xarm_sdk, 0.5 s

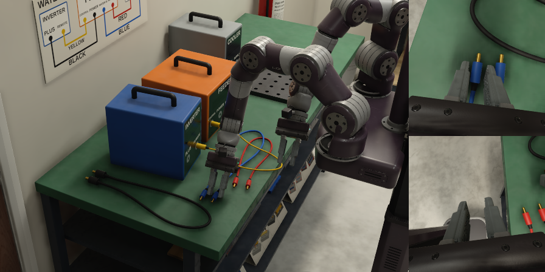R 215 163 1031, -8 63 -78, 99 11 -1, 26. L 403 253 900, -5 57 -82, 100 9 0, 26. Base. Camera -159 1493 2019, 37 -75 -55, -89 -45 2
right.set_servo_cartesian([214.6, 163.3, 1030.7, -179.3, -39.1, 95.7])
right.set_gripper_position(239)
left.set_servo_cartesian([403.2, 253.4, 900.3, -179.8, -35.1, 94.9])
left.set_gripper_position(235)
base.move(0.0, 0.0, 0.0)

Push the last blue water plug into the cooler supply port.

right.set_servo_cartesian([214.9, 163.6, 1030.6, -179.2, -39.1, 95.7])
left.set_servo_cartesian([403.0, 253.7, 899.5, -179.8, -35.0, 94.8])
left.set_gripper_position(0)
